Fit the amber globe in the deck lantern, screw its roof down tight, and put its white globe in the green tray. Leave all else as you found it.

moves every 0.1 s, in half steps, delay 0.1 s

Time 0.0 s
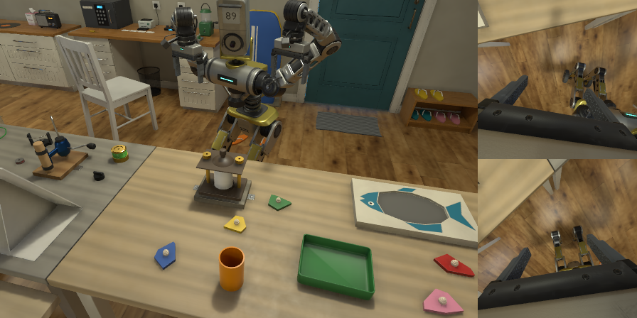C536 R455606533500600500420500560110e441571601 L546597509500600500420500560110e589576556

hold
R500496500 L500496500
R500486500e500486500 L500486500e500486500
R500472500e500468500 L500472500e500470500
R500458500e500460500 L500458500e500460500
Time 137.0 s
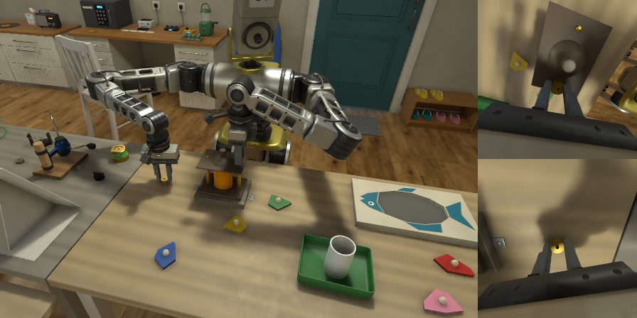C536 R441662447500600500400500501025e386598494 L503630431500600500514500599024e568603418

L500500500500502500514
hold
hold
hold
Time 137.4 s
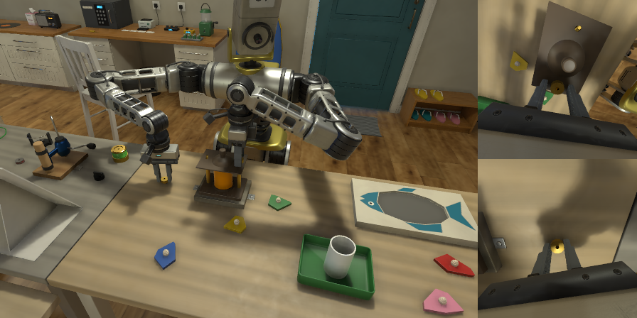C536 R441662447500600500400500501025e386598494 L503630431500600500515500599038e568603418

R501492499 L500494500
R501478499500496500500 L501480501e504472499
R504466499500490500500 L503466500500496500500e507452501
R514456497500484500500 L507458499500488500500e511444503
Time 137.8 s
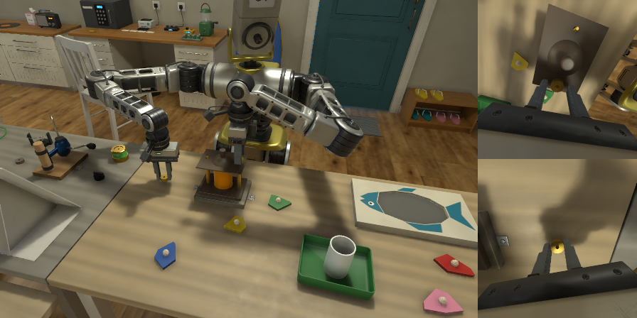C536 R441659446500600499400500498025e387597494 L503627432500600500515500599038e568600418

R533446493501472501500 L518462496500480500505e525446506
R554436488501456501500 L541474490500472500500e551450511
R569428481500444500500e535458436 L564484484500460500510e579450520
R581424478501438499500e545452429 L589484478500446500500e601454532
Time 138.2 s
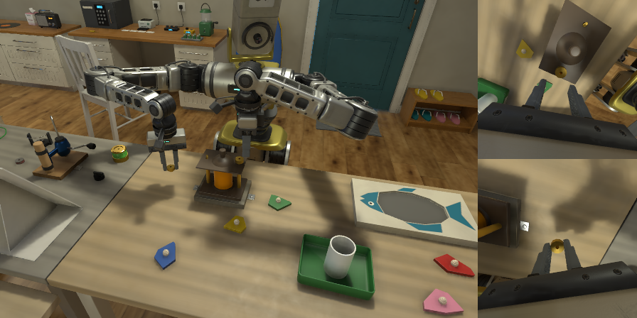C536 R450646444500600500404500472025e390592487 L509620430500600500497500600052e575589419

R583420478500436500500 L603480476500436500509e609478538
R586418478500436500500 L610480474501432501500e608498545
R579424480500440500500 L612480473501432499509e602504551
R566436484500448500500 L613482474501432499500e594502559
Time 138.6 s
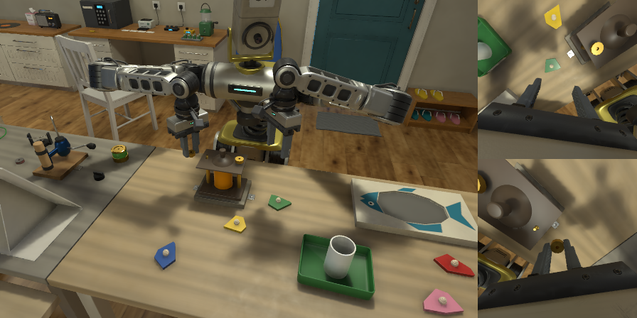C536 R468628440500600500428500430025e401581472 L532616425499600500450500587070e598583427

R549458487499460499500 L609482476500434500507e584496566
R533488493500472497500 L600482476500440500500e571502562
R516512496500482500500 L582484480501450499503e550508546
R506526497500490500500 L555490487500466497500
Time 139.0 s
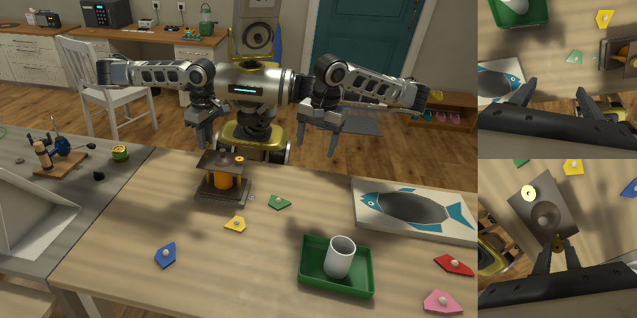C536 R478621438500600500451500413025e411577464 L555612419499600500415499553080e617584441

R501524499 L530494493500482497500
R497514500 L511496497499492499500
hold
L500500500
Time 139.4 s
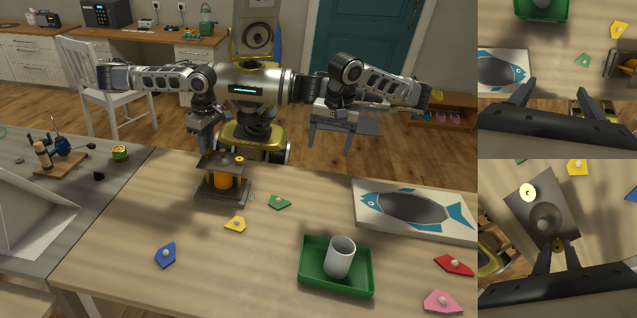C536 R478625437500600500453500412025e411579463 L561611418500600500409500542080e621585445

hold
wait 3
R501506501
R501514501
R500518500
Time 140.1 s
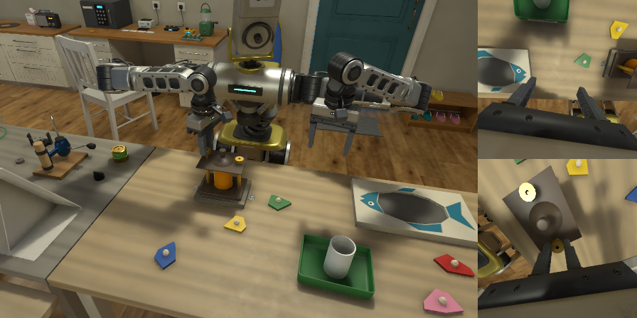C536 R478626438500600500453500412025e411579463 L561611418500600500409500542080e621585445

R500516500
R500510500
hold
hold
R500504500500546500500
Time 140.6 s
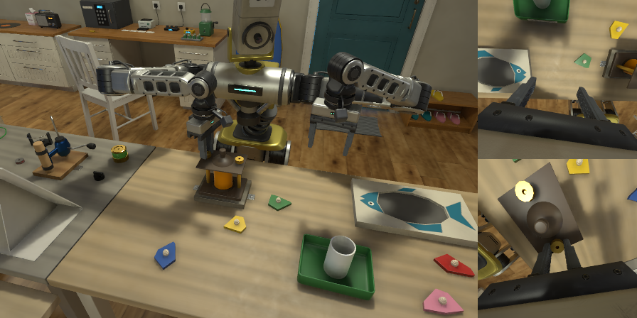C536 R478629437500600500453500412025e411581462 L561611418500600500409500542080e621585445

R500504500500592500500
R500504500500608500500e503480506
R500504500500610500500
R500504500500612500500
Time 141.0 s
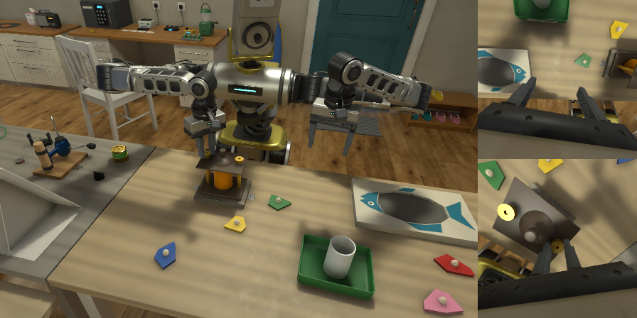C536 R478629437500600500414500449025e411578463 L561611418500600500409500542080e621585445

R500504500500612500500e501480507
R500504500500610500500
R500504500500610500500
R500504500500612500500e503476508
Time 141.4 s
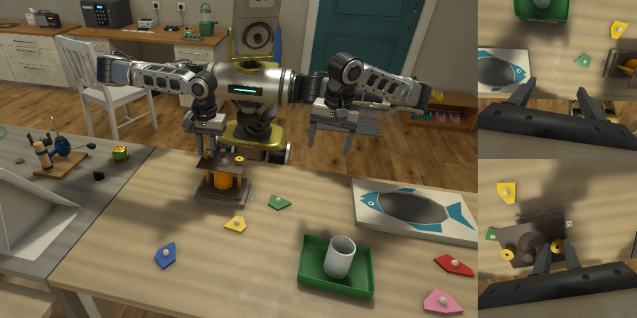C536 R478629437500600500404500529025e412574465 L561611418500600500409500542080e621585445

R500504500500612500500
R500504500500612500500
R500504500500612500500e506476508
R500504500500610500500
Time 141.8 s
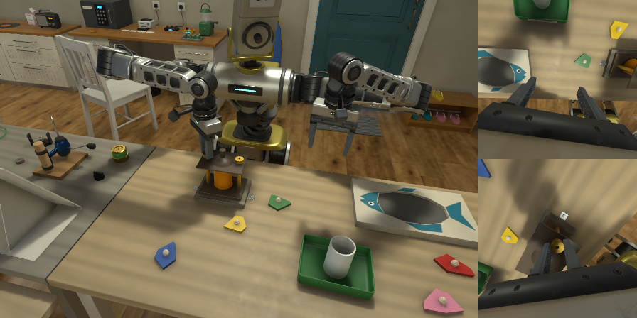C536 R478629437500600500458500591025e412570466 L561611418500600500409500542080e621585445

R500504500500610500500
R500504500500612500500e509472511
R500504500500612500500
R500504500500612500500
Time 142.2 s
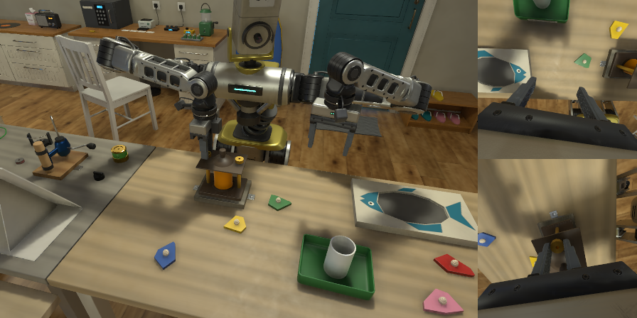C536 R478629437500600500539500592025e414564468 L561611418500600500409500542080e621585445

R500504500500612500500e513470513
R500504500500610500500
R500504500500610500500
R500504500500612500500
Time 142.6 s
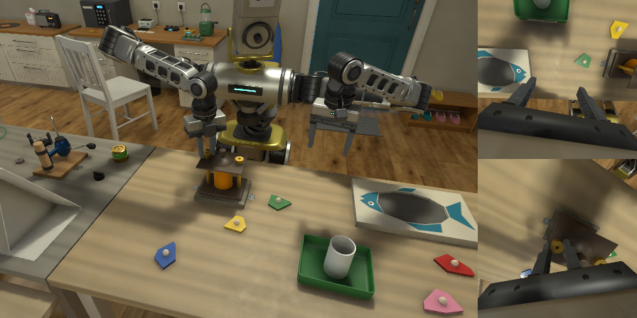C536 R478629437500600500594500533025e417558471 L561611418500600500409500542080e621585445

R500504500500612500500e523466517
R500504500500612500500
R500504500500612500500
R501504501500610500500
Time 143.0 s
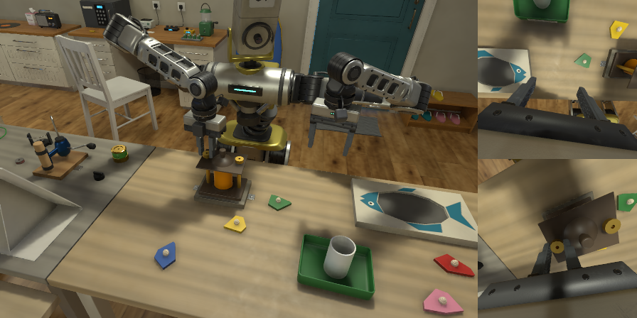C536 R478629437500600500588500452025e421551474 L561611418500600500409500542080e621585445

R501504501500604500500
R500504500500566500500
hold
hold
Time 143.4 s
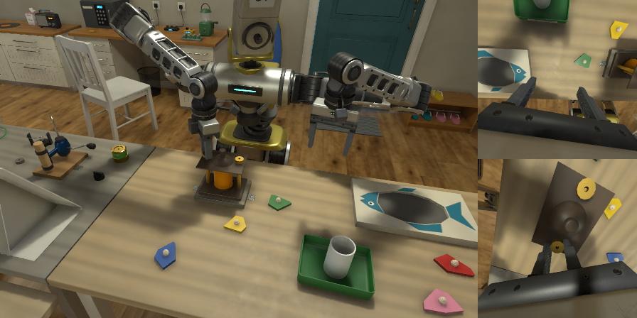C536 R478629437500600500537500407025e425545477 L561611418500600500409500542080e621585445

hold
R501504501500454500510e493508493
R501502501500408500509
R500500500500392500500
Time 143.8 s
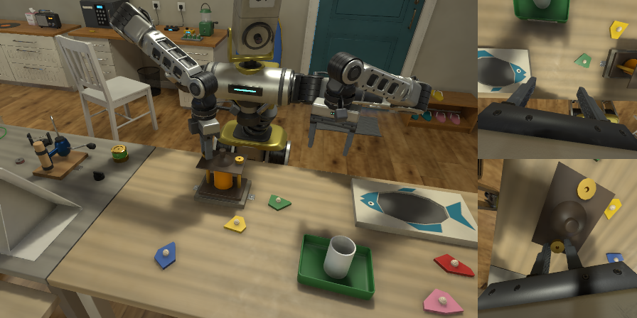C536 R478629437500600500549500413035e425546477 L561611418500600500409500542080e621585445

R499498499500392500500
R500498500500392500500
R500498500500390500500
R500498500500390500500e484526487
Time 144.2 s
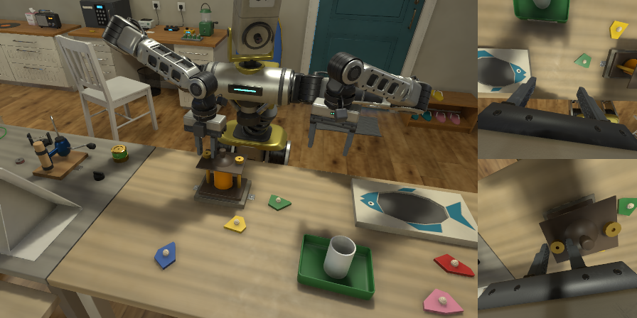C536 R478629437500600500597500476034e419554473 L561611418500600500409500542080e621585445

R501498499500390500500
R501498499500390500500
R500500500500392500500
R500500500500392500500e490526490
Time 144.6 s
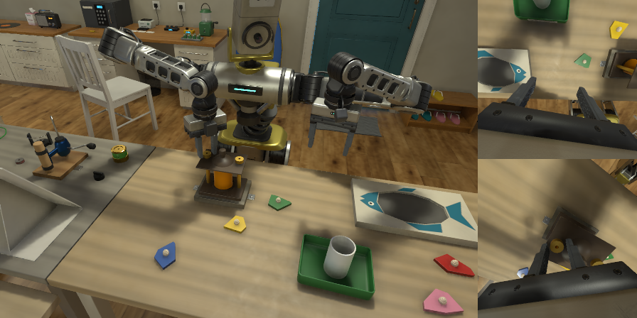C536 R478629437500600500582500557034e415560470 L561611418500600500409500542080e621585445

R500500500500390500500
R500500500500390500500
R500500500500390500500e494522492
R500500500500390500500
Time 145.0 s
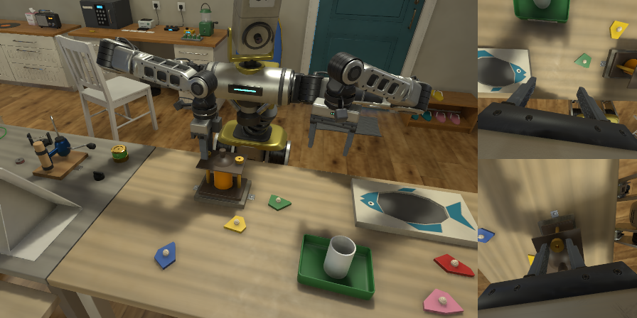C536 R478629437500600500513500599034e413566467 L561611418500600500409500542080e621585445

R500500500500392500500
R500502500500392500500e496522490
R500502500500390500500
R500500500500390500500
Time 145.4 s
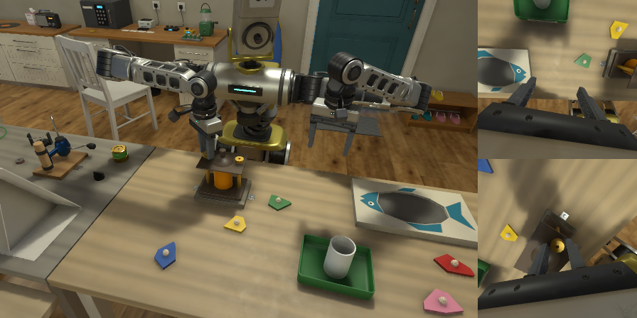C536 R478629437500600500436500577034e412571466 L561610418500600500409500542080e621585445

R500500500500390500500e499520493
R500500500500390500500
R500500500500390500500 L500500500
R500502500500390500500e501518493
